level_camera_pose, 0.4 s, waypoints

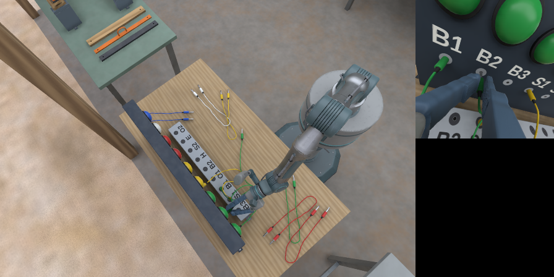R -17 1229 130, -82 42 -40, -52 -21 83, 11. Base. Camera 1382, -9 93 36, 100 9 0
R496807282418542460448479583011 B500500500

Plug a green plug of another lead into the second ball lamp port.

R493807280418542460449479583000
